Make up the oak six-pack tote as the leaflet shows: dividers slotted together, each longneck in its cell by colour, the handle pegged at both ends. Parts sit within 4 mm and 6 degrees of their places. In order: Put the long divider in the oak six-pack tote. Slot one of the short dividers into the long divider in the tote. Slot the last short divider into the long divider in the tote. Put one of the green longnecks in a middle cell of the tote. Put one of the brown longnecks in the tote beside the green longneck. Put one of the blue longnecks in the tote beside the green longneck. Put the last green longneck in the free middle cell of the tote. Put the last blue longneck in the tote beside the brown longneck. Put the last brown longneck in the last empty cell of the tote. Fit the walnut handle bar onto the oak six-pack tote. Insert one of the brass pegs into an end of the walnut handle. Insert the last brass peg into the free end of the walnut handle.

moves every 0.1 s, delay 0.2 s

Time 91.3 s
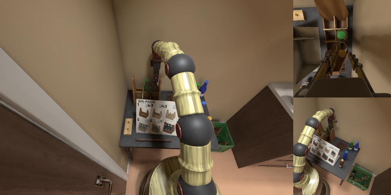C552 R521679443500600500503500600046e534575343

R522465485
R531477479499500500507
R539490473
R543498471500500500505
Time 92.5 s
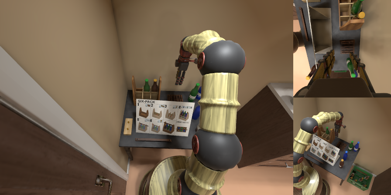C552 R562661416499600501503499600056e552550319

R544507472
R543509472
R542512472
R541514471
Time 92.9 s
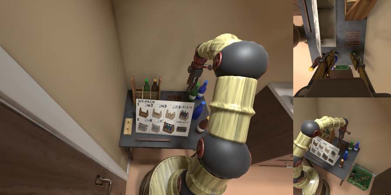C552 R581665405499600501503499600056e559547313

R539514472
R536515474
R528517480
R518518486
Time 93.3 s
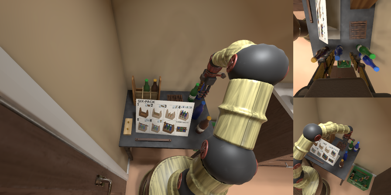C552 R599671393499600501503499600056e567547309

R507516493
R501512497
R499506499
R499502498
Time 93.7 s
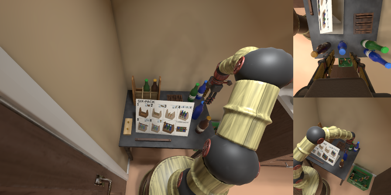C552 R608679387500600500503500600056e571549309

Re503501506
hold
hold
R499499499
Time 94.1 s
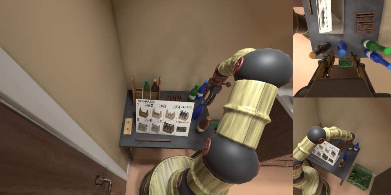C552 R608682387500600500503500600056e572550310

hold
hold
R498498499
hold
R498499499
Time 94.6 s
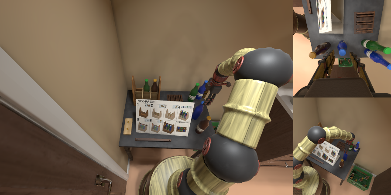C552 R608682387500600500503500600056e572550310

hold
hold
hold
R500504499
